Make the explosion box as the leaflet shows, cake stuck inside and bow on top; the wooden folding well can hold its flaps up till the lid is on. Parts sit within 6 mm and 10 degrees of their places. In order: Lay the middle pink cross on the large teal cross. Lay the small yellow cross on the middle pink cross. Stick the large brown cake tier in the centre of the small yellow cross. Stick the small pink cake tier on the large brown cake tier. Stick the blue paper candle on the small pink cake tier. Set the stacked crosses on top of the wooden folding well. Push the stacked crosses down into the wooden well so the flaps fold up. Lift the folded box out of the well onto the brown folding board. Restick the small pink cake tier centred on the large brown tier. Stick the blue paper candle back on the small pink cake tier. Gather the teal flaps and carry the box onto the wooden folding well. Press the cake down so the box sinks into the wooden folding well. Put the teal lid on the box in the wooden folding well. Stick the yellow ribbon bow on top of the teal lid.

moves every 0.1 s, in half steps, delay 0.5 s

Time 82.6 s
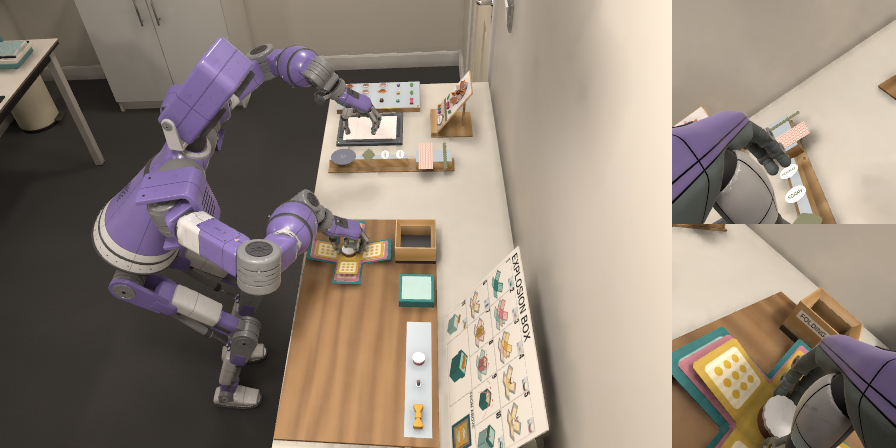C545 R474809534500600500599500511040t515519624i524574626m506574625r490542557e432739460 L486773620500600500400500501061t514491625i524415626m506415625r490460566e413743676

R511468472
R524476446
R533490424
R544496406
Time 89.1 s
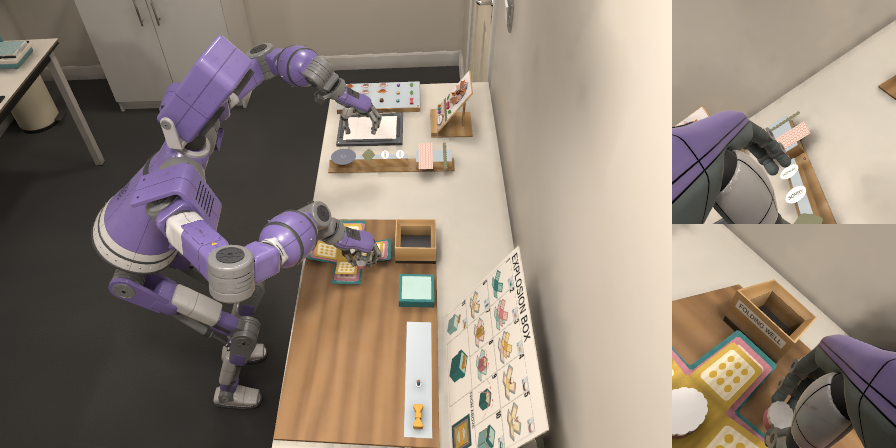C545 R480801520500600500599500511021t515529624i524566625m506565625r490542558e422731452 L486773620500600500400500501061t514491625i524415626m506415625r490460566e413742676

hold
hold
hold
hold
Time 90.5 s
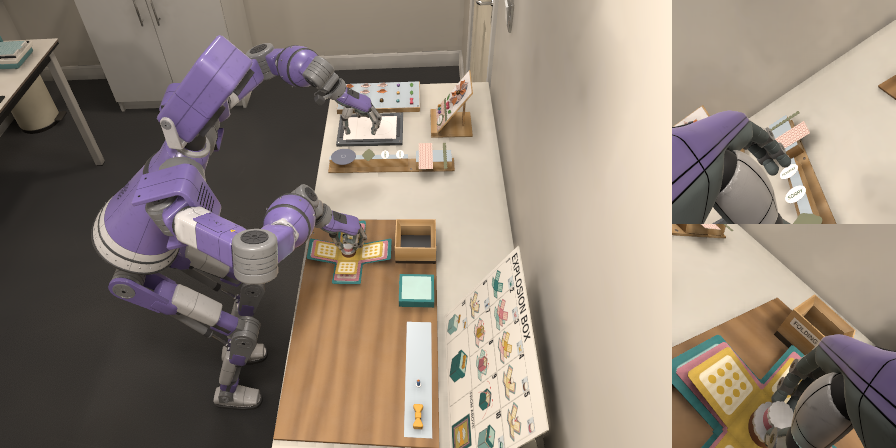C545 R473805533500600500599500512021t515529624i524566625m506565625r490542558e431732461 L486773620500600500400500501061t514491625i524415626m506415625r490460566e413742676

Rt500506498i500497499m500498499
R500504500t500502500i500499500m500499500
R500500500t500499500i500501500m500501500
Rt500498500m500501500
R499500498t500498500i500502500m500502500
R499498498t500498500i500503500m500503500
Rt500494500i500506500m500507500r500500501
R501498502t500492500i500508500m500508500r500499504
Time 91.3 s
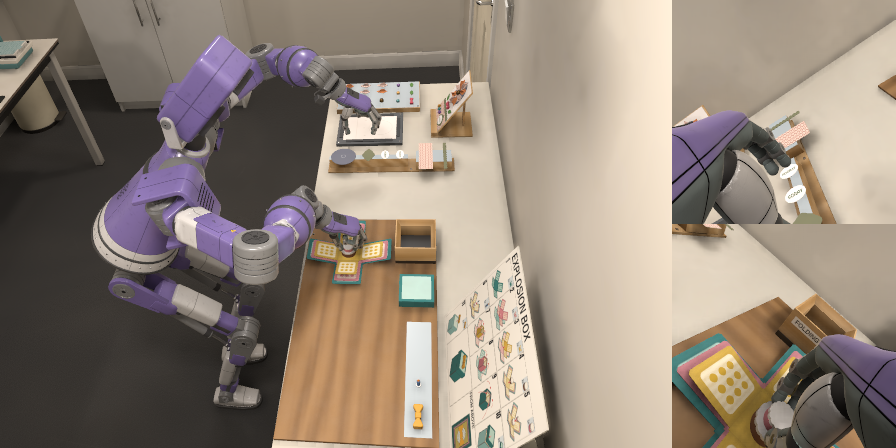C545 R474805533500600500599500512022t515528625i524566625m506565625r490542558e431732461 L486773620500600500400500501061t514491625i524415626m506415625r490460566e413742676

R501496502i500506500r500499505
R500486500r500499505
R501476497t500499500r500499504
R504470484r500499503
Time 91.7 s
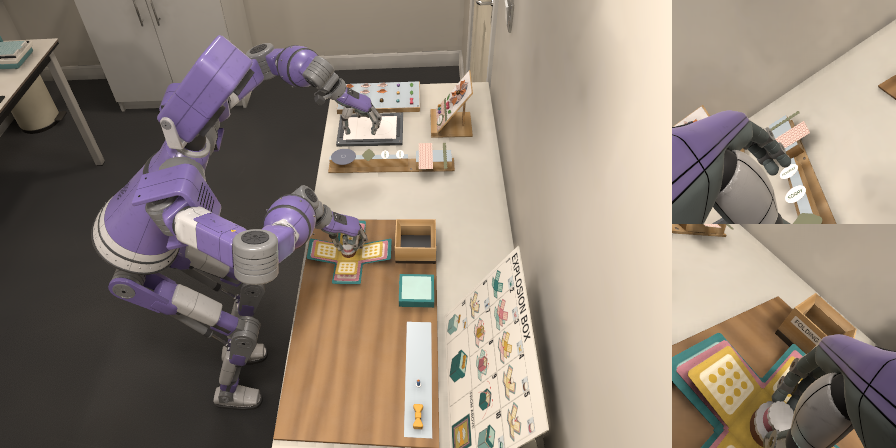C545 R473805533500600500599500512027t515525625i524568625m506568625r490542558e431731461 L486773620500600500400500501061t514491625i524415626m506415625r490460566e413742676

R512470465
R523478437r500500501
R533490415
R538494400e439512448
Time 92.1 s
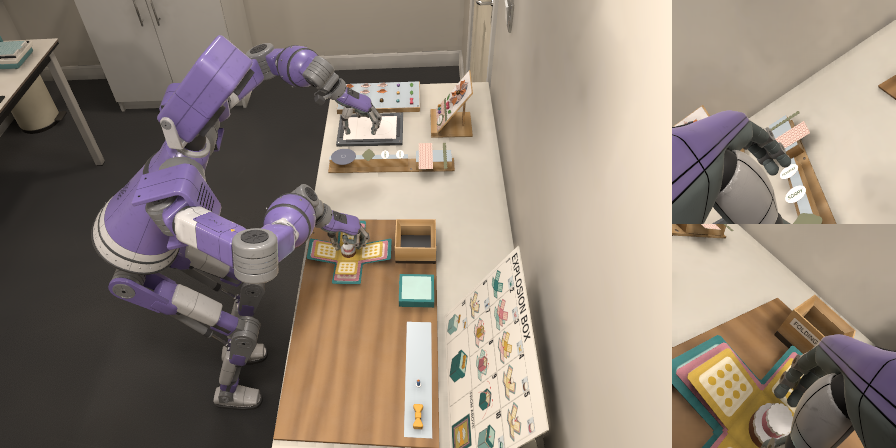C545 R473803533500600500599500512042t515518625i524575625m506575625r490541563e431730461 L486773620500600500400500501061t514491625i524415626m506415625r490460566e413742676

R539494397e443518455
R539492395
R539492395
R538496396
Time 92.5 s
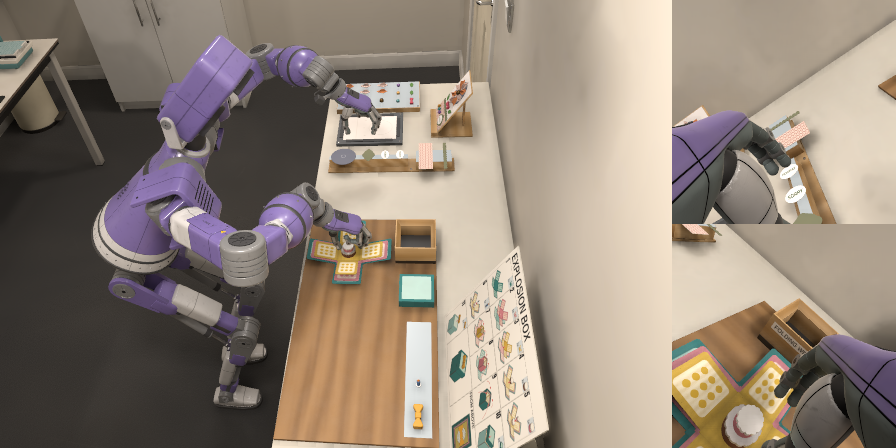C545 R477798523500600500599500512042t515518625i524575625m506575625r490540566e422728452 L486773620500600500400500501061t514491625i524415626m506415625r490460566e413742676

R538494396
R537494398
R539494397e482512490
R539494397
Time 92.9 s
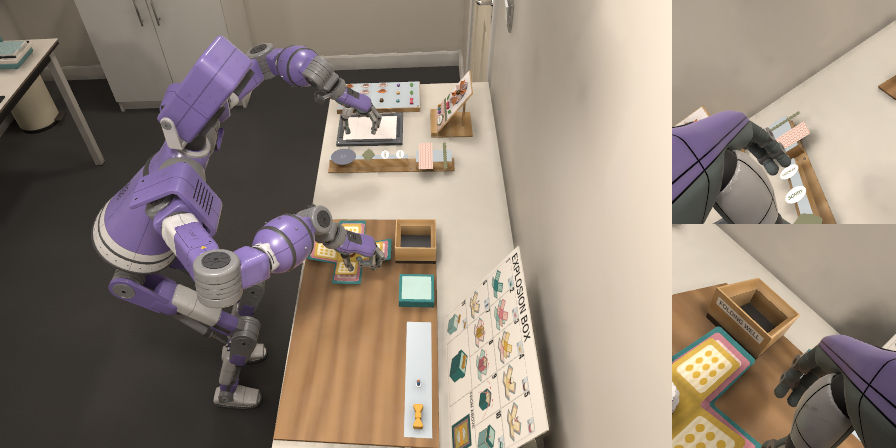C545 R485796502500600500599500512042t515518625i524575625m506575625r490540566e410731444 L486773620500600500400500501061t514491625i524415626m506415625r490460566e413742676

R539496395
R538494400497502499500
R539494397
R539492397
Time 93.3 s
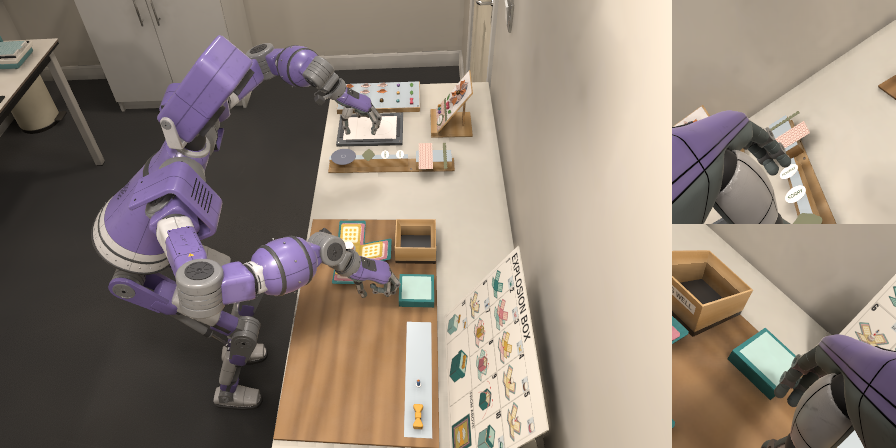C545 R493795480500600500599500512042t515518625i524575625m506575625r490540566e404732441 L486773620500600500400500501061t514491625i524415626m506415625r490460566e413742676

R538494396
R536494404
R531496416
R525496436
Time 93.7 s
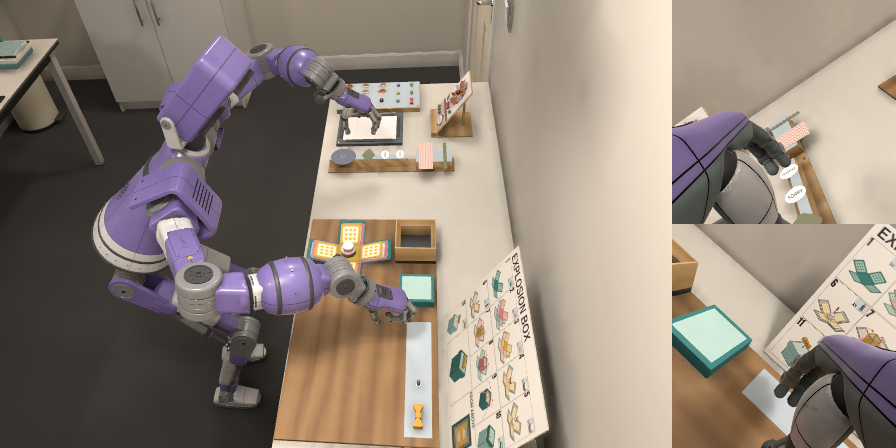C545 R502794457500600500599500511042t515518625i524575625m506575625r490540566e406733441 L486773620500600500400500501061t514491625i524415626m506415625r490460566e413742676

R515498458
R506498480
R502500492500500500500
hold
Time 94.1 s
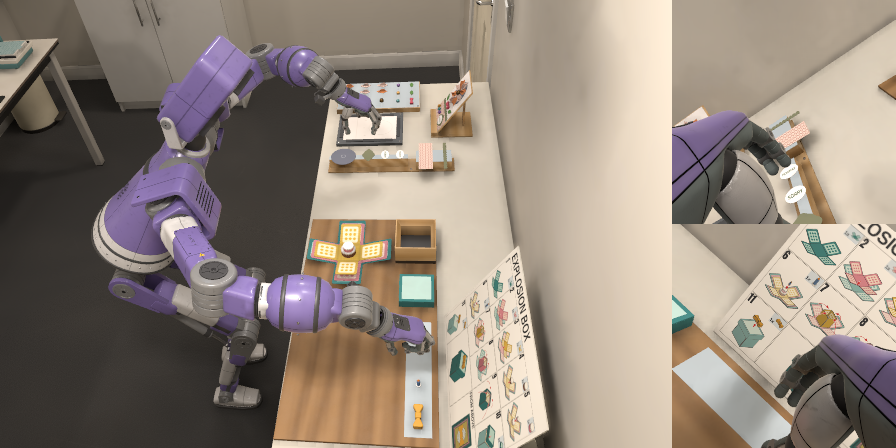C545 R509793436500600500599500511042t515518625i524575625m506575625r490540566e415736446 L486773620500600500400500501061t514491625i524415626m506415625r490460566e413742676

hold
hold
Rt500497500i499505501m500496498
Rt500488501i497515502m499481487
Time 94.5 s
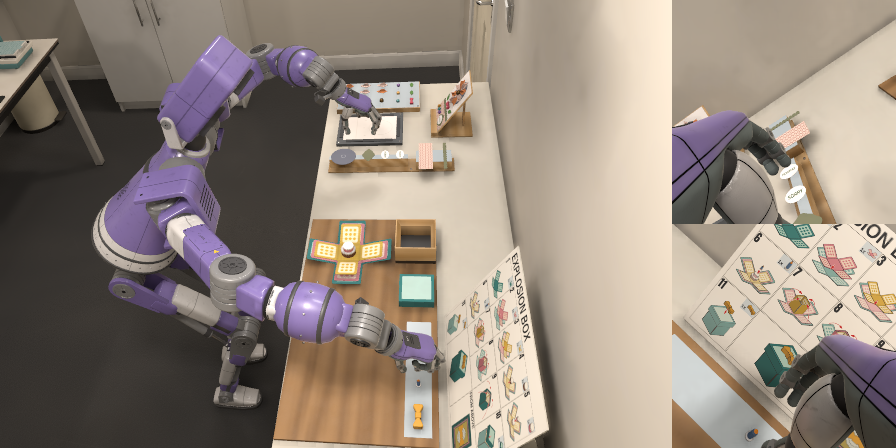C545 R512792429500600500599500511042t515518625i524575625m506575625r490540566e420738449 L486773620500600500400500501061t514491625i524415626m506415625r490460566e413742676

Rt500477500i495521500m499473471
Rt501474498i495522498m500474456
Rt500480497i494517496m501486467
Rt500490498m501496482
Rt500496499m501499494
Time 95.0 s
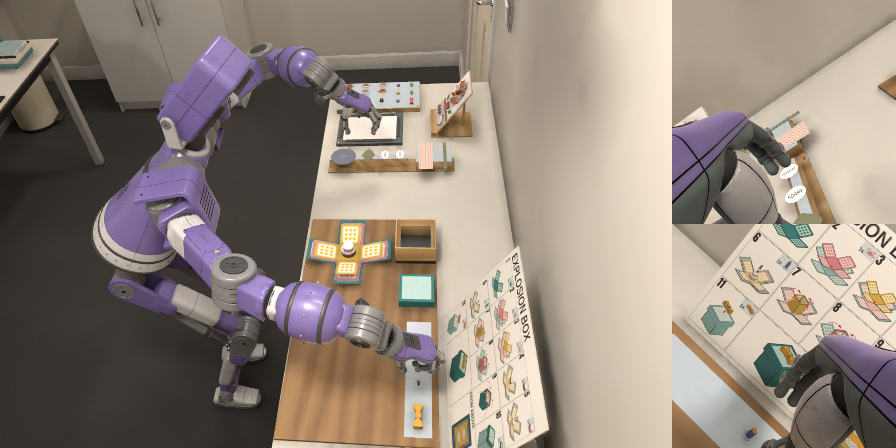C545 R512792429500600500599500511043t515517625i523578626m506573624r490540566e420738449 L486773620500600500400500501061t514491625i524415626m506415625r490460566e413742676

Rm500500495
hold
hold
hold
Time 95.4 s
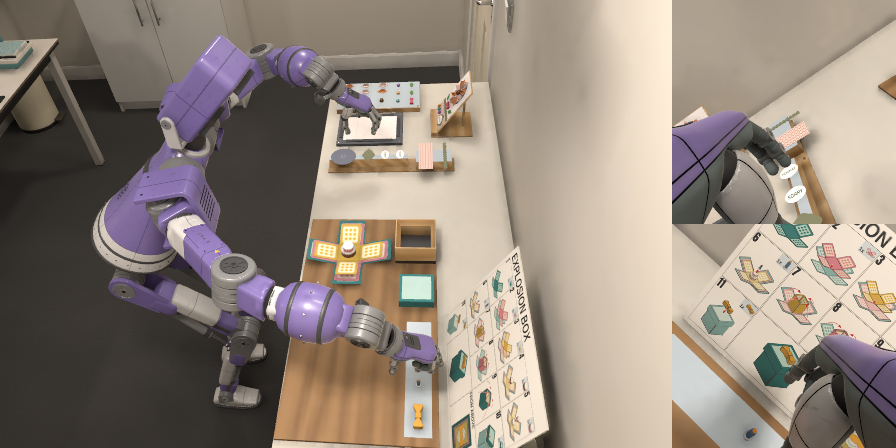C545 R512792429500600500599500511068t515490623i517604624m506543580r490540566e420738449 L486773620500600500400500501061t514491625i524415626m506415625r490460566e413742676

hold
hold
R501506502t500510502i500489502
R501514502t500515502i500483502
